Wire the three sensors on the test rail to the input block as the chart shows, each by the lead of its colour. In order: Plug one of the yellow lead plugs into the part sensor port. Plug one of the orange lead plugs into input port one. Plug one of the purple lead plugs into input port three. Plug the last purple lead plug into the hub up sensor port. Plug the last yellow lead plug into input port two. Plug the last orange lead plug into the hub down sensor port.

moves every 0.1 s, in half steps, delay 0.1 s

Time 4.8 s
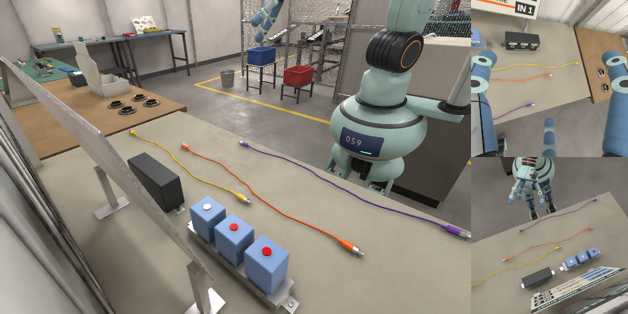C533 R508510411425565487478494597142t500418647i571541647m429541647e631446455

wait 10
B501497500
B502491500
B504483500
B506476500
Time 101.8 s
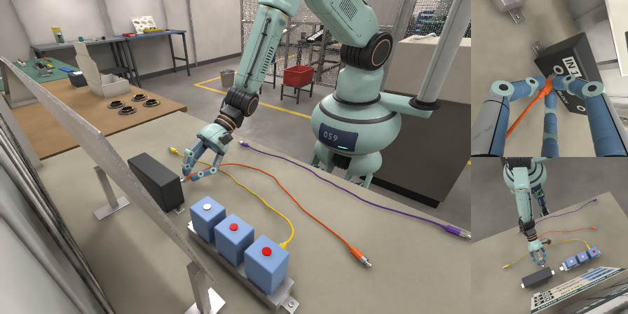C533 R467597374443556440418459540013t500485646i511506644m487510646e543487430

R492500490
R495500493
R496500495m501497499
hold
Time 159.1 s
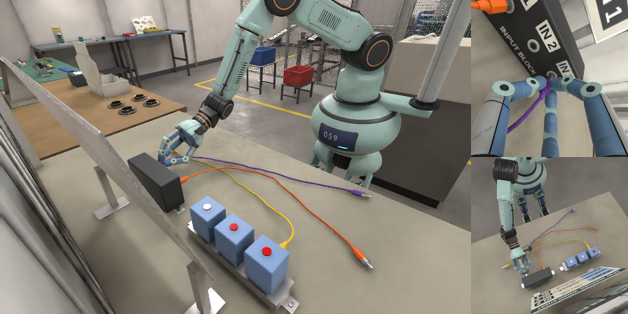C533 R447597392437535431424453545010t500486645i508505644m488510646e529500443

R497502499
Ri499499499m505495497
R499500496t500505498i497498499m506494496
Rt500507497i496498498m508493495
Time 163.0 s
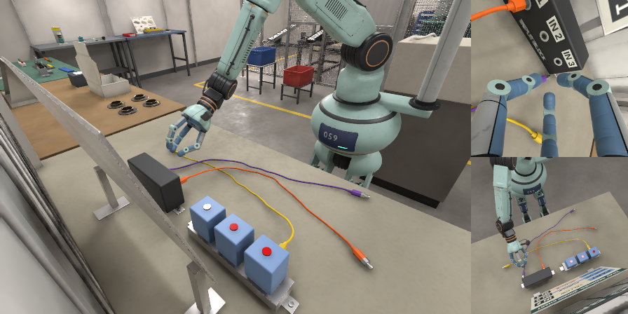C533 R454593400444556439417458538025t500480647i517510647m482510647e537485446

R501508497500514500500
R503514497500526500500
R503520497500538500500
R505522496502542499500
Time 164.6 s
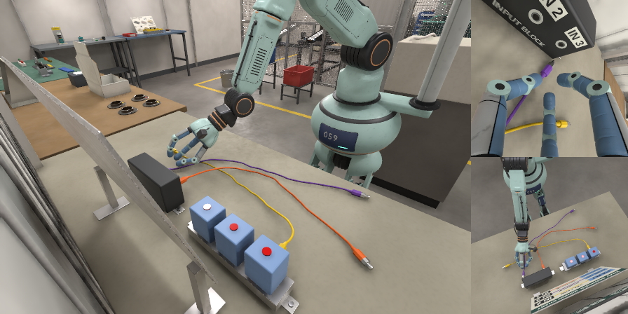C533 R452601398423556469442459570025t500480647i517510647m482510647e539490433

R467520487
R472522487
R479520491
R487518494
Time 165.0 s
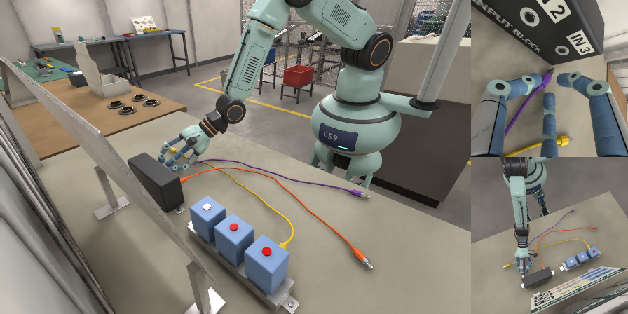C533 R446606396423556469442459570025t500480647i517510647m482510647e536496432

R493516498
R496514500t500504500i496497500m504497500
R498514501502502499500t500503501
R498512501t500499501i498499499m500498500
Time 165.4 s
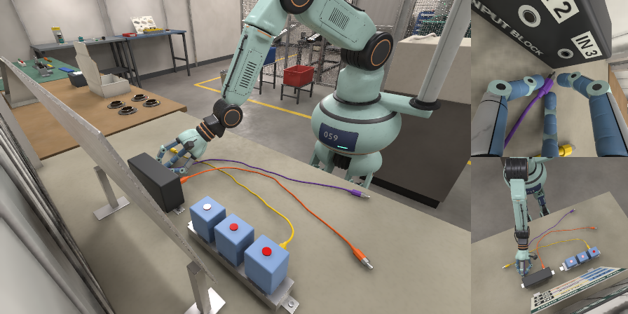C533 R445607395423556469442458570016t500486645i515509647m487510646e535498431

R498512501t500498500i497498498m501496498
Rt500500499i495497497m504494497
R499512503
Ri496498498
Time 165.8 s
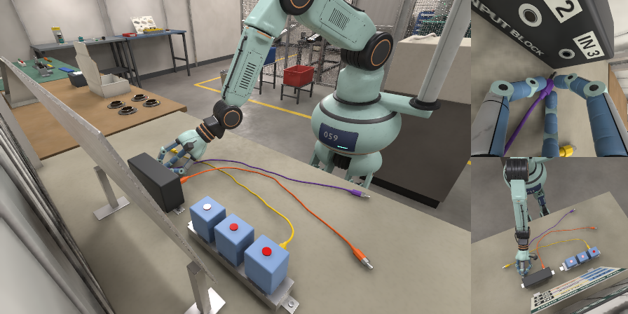C533 R445607395423555470442458570012t500487644i511506644m488511645e535498431

Rm503494498
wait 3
R501508502
R501506502
R501502502
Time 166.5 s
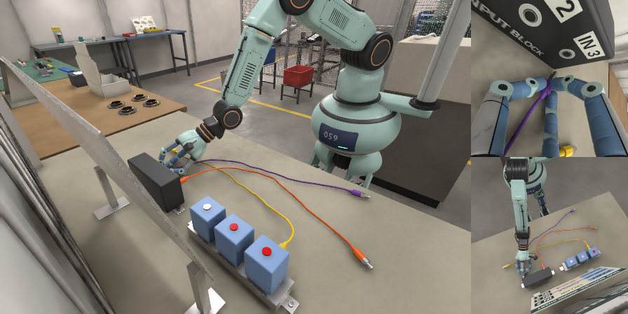C533 R445607395423556470442458570011t500487644i509505643m488510645e535498431

R501498502
R501494502
R501488502t500501500i501501501m503495498
R500484500t500501500i503502501m500497499
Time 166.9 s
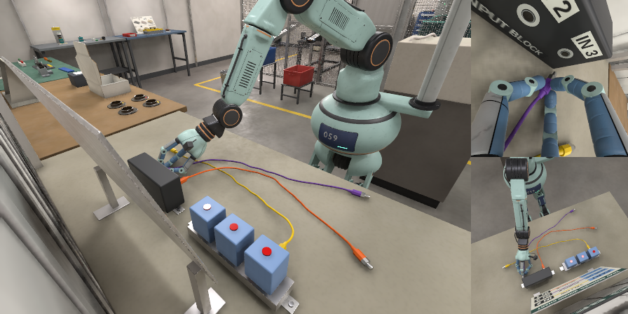C533 R445605395423556470442458570012t500484645i509505644m488509645e536497431

R500482500
R500480500i502501501
R500480500
R500482500
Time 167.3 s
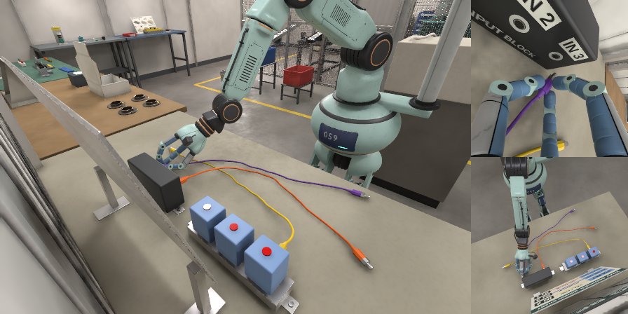C533 R445601395423556470442458570015t500484646i512507645m486508645e537494432

R500486500
hold
hold
R500500500
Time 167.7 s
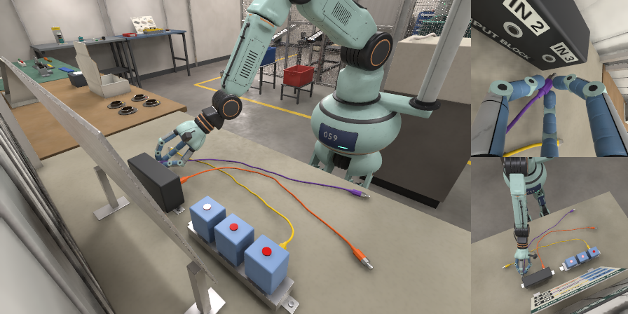C533 R445600395423556470442458570015t500484646i512507645m486508645e538492432

hold
hold
hold
Rt500503499m501499500
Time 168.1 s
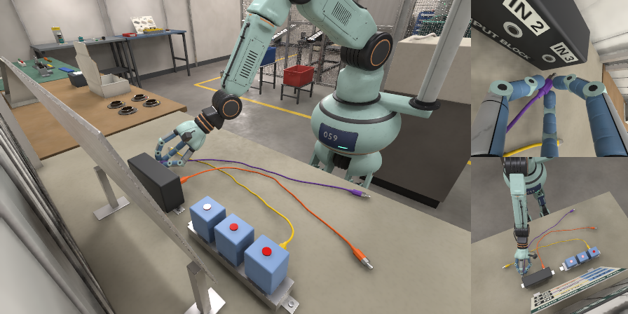C533 R445600395423556470442458570015t500484646i512507645m486508645e538492432

hold
hold
Rm503498499
hold
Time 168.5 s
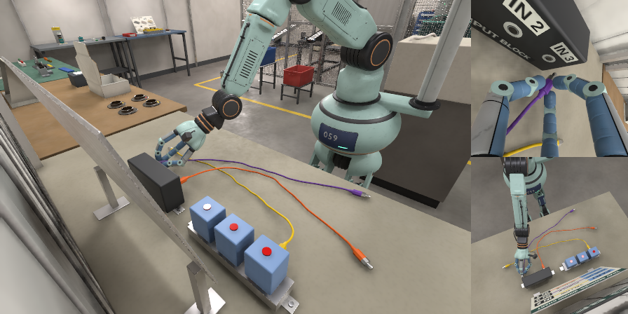C533 R445600395423556470442458570014t500485645i512507645m486509646e538492432

R504494505500498500500
R511488511500494500500
R520478518500490500500
R527470526500486500500
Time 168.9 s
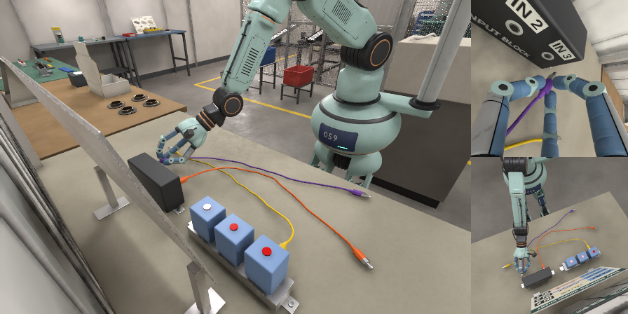C533 R447597397424556467439458568014t500485645i512507645m487509646e539489435

R531468529498478501500
R531472524498470501500
R522486513498466501500
R511500500498464501500
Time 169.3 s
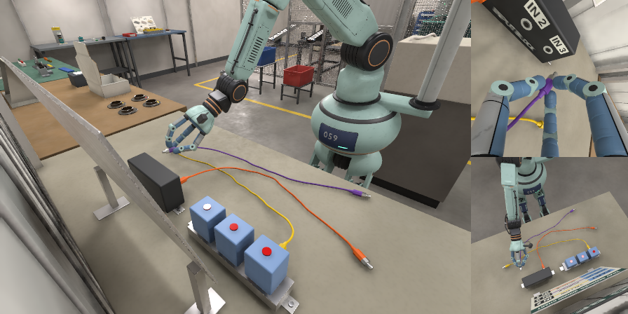C533 R454591402433555450426458553014t500485645i512507645m487509646e541483442

R498516488498466501500i499499500
R486522480498470501500t500503499i498499499m503497498
R482522477500478500500t500502500i499500500m502497499
R481518479500488500500
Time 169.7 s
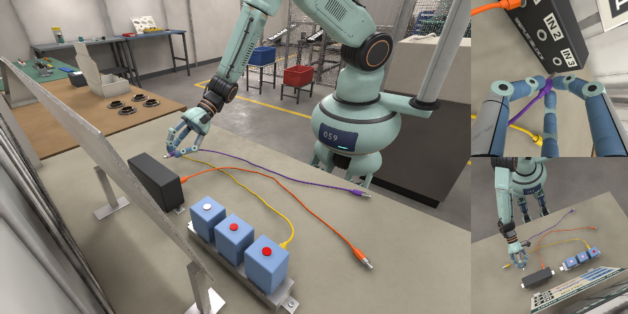C533 R451596397444554438417458538013t500485646i511506644m487509646e535489445

R485512484500494500500t500502499
R492508490t500503499i500499500
R496504495
hold
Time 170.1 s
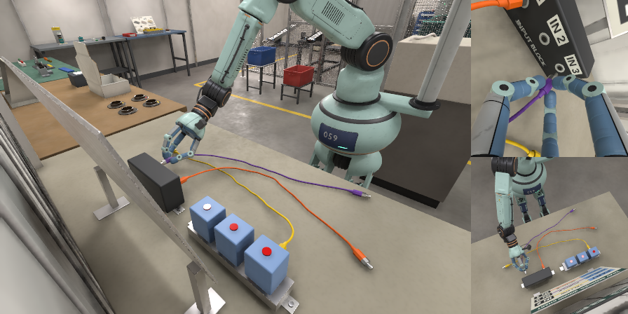C533 R450597395445554437417458536013t500485646i511506645m486509646e533492444

hold
R497500497
R493500494502498499500
R492502490
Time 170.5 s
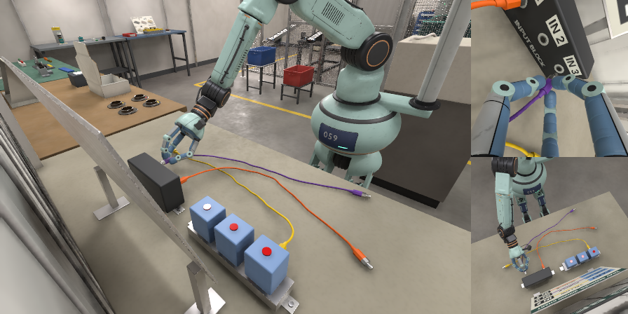C533 R449597394446555437416458535013t500485646i511506645m486509646e533492444

R489502489501500497500
R489500489
R492500490
R495500493
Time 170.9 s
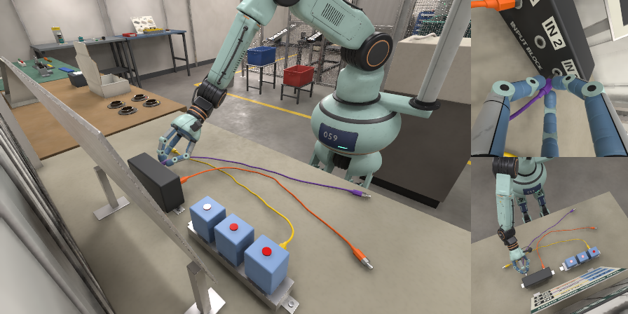C533 R447598392446556437416459535013t500485646i511506645m486509646e533494443

R496500495
hold
hold
hold
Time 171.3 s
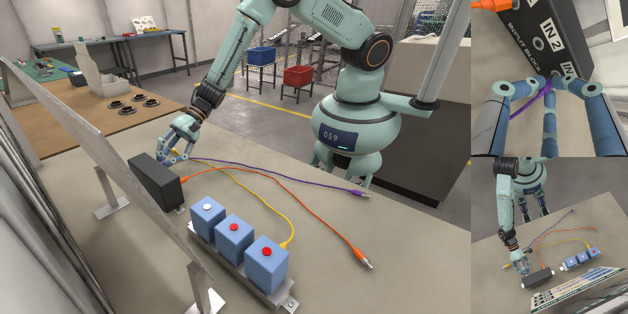C533 R446598392446556437416459535013t500485646i511506645m486509646e533494443

hold
R500500500495498504500t500504498i498499499m505498498
R500502500487498511500t500505498i497499499m506497498
R501504502482500515500
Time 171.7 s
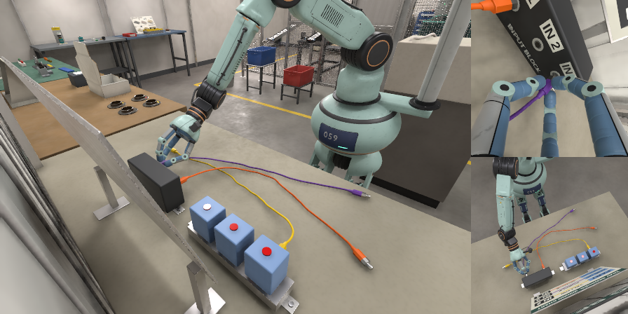C533 R446597392445551434417457536011t500486646i509505644m487509646e532495443

R501504502481500516500t500505498i497499499m506496497
R499502503482500515500t500504498i499499500
R499502503486502514500m505495498
R500500500491500510500m504495498
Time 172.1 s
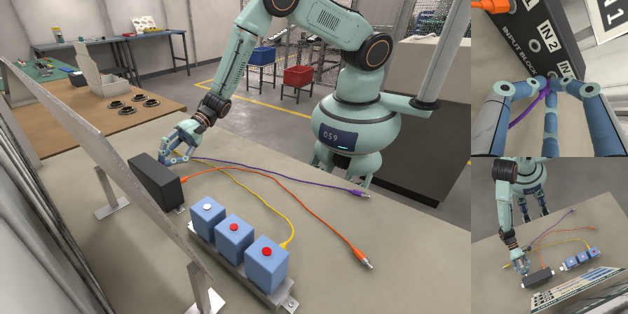C533 R446597392439536429422454543009t500487646i507504644m488510646e529500444

hold
R497500499
hold
Rt500505498i499500499m505494497
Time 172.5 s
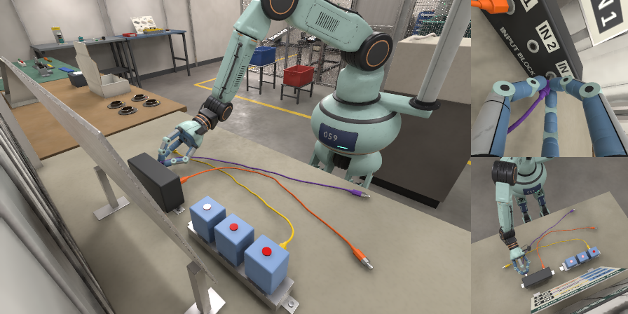C533 R446597392439534428423453543009t500487645i508504644m488510646e528501444

Rt500506497i497499498m506493496
Rt500507497i496498498m508492496
Rt500508496i496497498m509492495
R499500498t500509496i496497498m510491494
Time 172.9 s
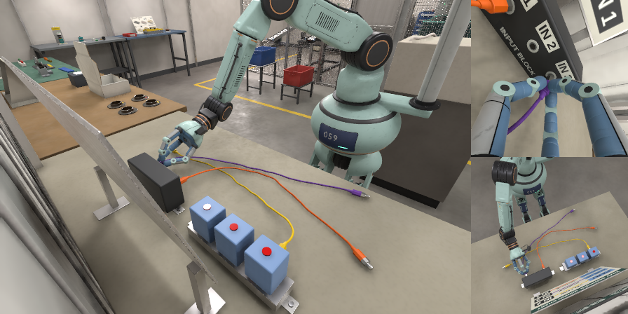C533 R446597392439534428423453543006t500487645i504503642m489510646e528501444

Rt500510495i495497497m511490493
R499500496i496498497
R496502495m511489493
Rt500507497i498499499m509492494
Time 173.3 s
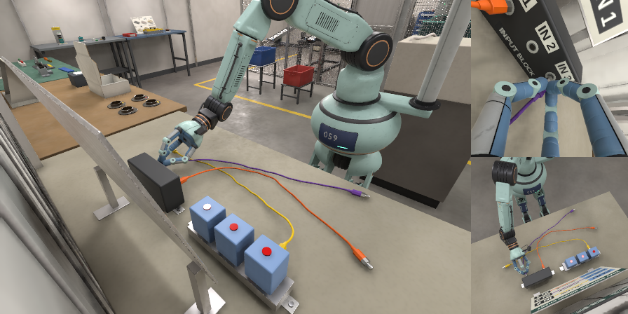C533 R446597391439534428423453543000t500491644i503502641m492505644e528501444

R497500499t500507497i496498498m509494494
R497498499t500499503i505503506m499500503
R499500498t500500503
Rt500502502i503502505m501500502
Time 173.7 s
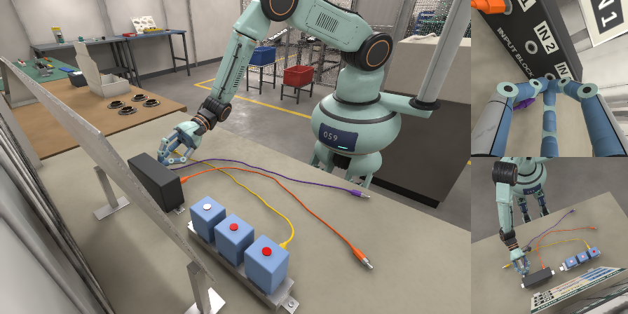C533 R446597391439534428423453543003t500490646i507504645m491505646e528502444

R500500500t500505500i498499501m504498500
Rt500497500i504502500m496502500
R501498504502500499500t500488500i510506500m490506500
R505496507505500496500
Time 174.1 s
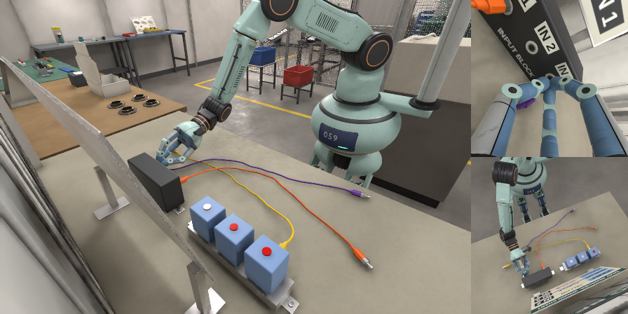C533 R446597391439534428423453543009t500488647i511506647m489506646e528501444

R511492513508500493500i507504500
R518490519511500489500
R521486522513500489500
R522486524515500488500
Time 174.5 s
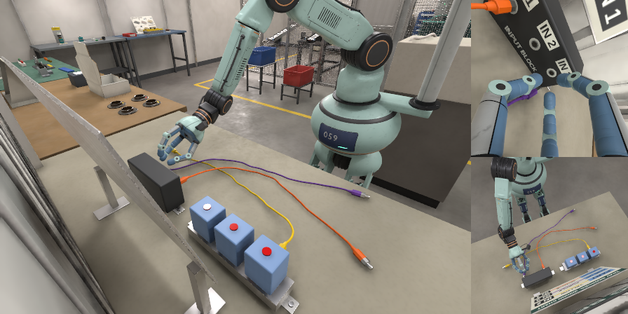C533 R449595395442543431420455540024t500480647i517510647m483510647e531494445

R521486522515500488500
R518486519513500489500
R515490516511500489500
R508494510508500493500
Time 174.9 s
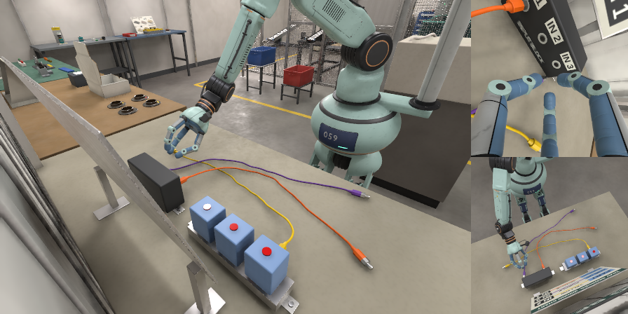C533 R453593400446555436416458535025t500480647i518510647m482510647e536487447

R504498505
hold
hold
R499504498500506500500
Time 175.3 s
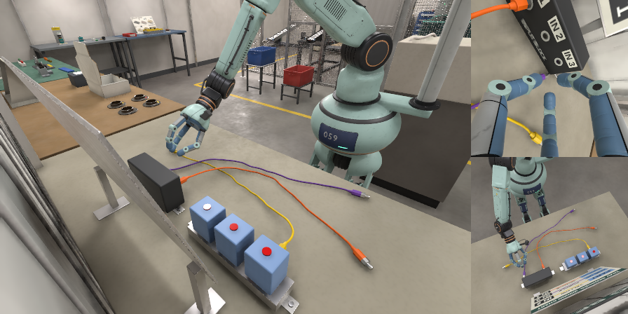C533 R454593400446556437416458535025t500480647i518510647m482510647e536486447

R501508497500514500500
R505516496500526500500
R506520493500536500500
R506524493500540500500
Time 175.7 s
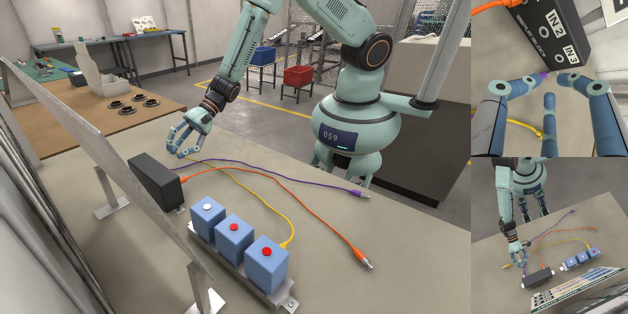C533 R454596400434556450425459552025t500480647i518510647m482510647e538486442

R505524496500540500500
R505518496500532500500
R503512497500522500500
R502506499
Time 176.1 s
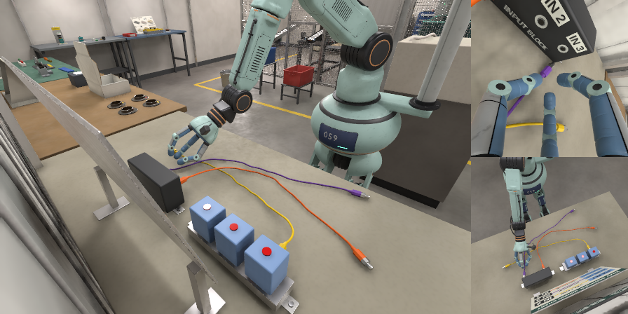C533 R455600399426556464437459566025t500480647i518510647m482510647e540487436

R500502500501504502500
R500500500
hold
hold
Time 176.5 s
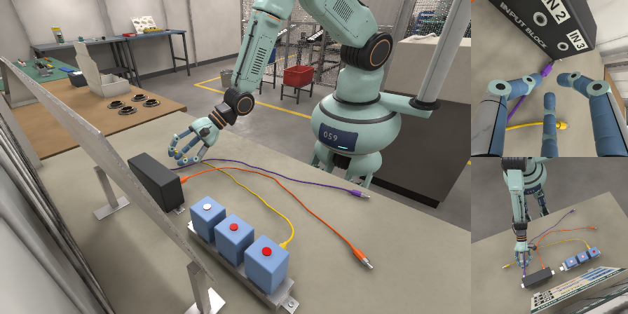C533 R455600399425556465438459567025t500480647i518510647m482510647e540488435

R495504498
R487508494
R479512491
R473516487502502499500
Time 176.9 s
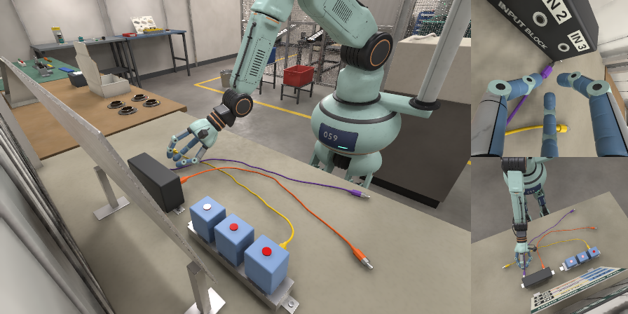C533 R452601398425556465438459567025t500480647i518510647m482510647e539490434

R473520487
R476522488
R484520491
R490518495
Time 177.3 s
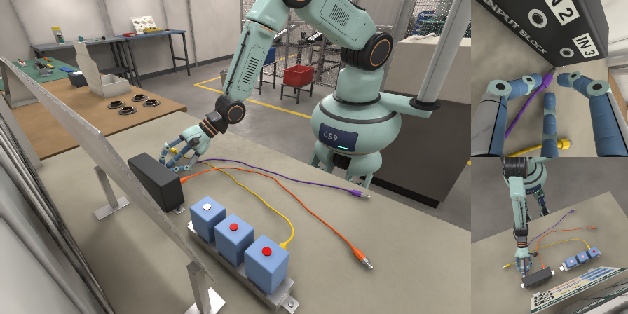C533 R447606395425556466438458567024t500481647i518510647m482511647e536495433

R495514498
R497514499t500503500i496497500m504497500
R498514501
R498514501t500499501i498499500m500497500
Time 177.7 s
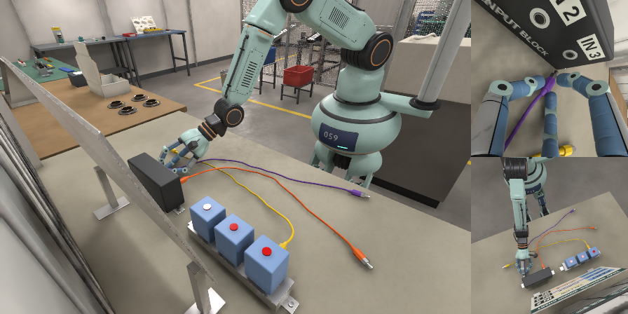C533 R447607395424556465439458567016t500486645i515508647m487511646e535497432

Rt500499500i497498498m501496498
Rt500501500i495497497m504494497
R499512503t500501500
R499512503t500501500i496498498m504493497
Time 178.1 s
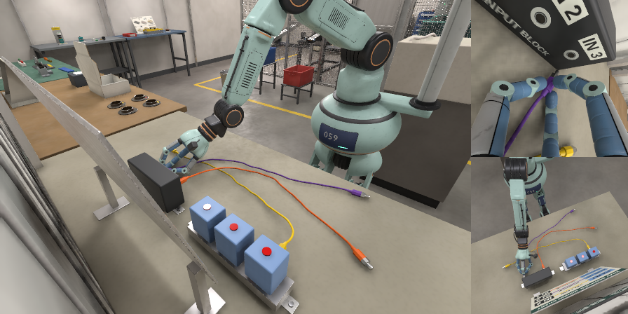C533 R447607395424555465439458567012t500488644i511506644m488511646e535497432

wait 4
R499508503
R499506503
R499502503
R499498503
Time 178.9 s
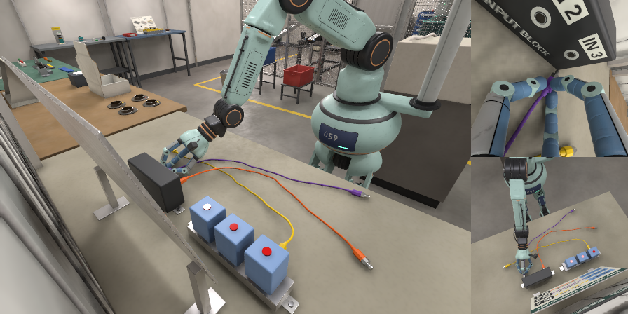C533 R446607395425556465438458567010t500487645i509505643m487510646e535497432

R501494502
R500490500
R500484500i502501501m501497499
R500482500t500502499i503502501m500497500
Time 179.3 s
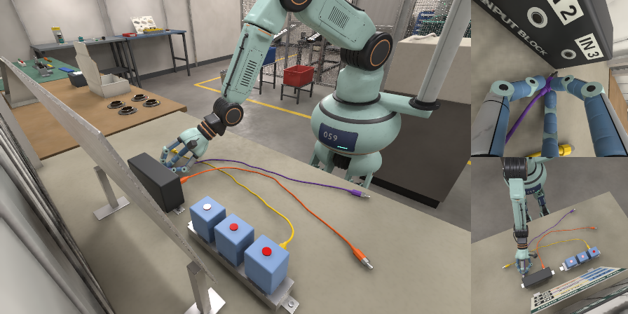C533 R446606395425556466438458567011t500485646i509505643m488509645e536495433

R500482500
R500480500
R500482500
R500486500
